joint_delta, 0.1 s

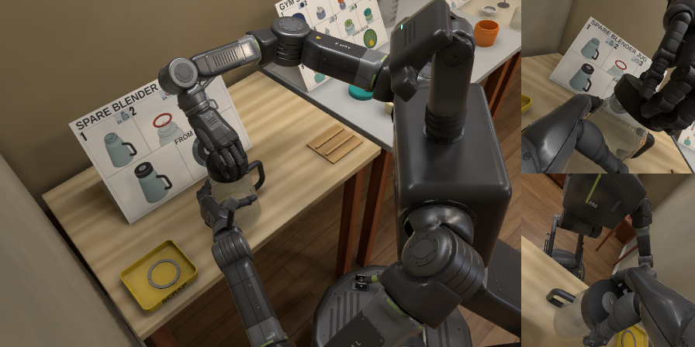R joints 106 23 -87 71 134 -99 -88, 471 -65 199, -1 2 -100, -80 60 3, 92, tips 15 -7 125, 21 100 126, 4 100 126, -13 96 122, -28 95 107. L joints 54 36 -60 107 71 -27 62, 476 -52 99, -23 -90 -36, -97 25 0, 96, tips 15 17 121, 21 -109 123, 4 -108 125, -12 -108 121, -28 -103 103. Torso joints 206. Base. Camera 233 613 940, 16 -65 -75, -99 -15 -8

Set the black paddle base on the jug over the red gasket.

R498499498499498500499485t499531503i498484502m501488500r501495501l500502500 L500500500502499499501500t500495503i500501501m500501500r500500500l500502501 B500500500
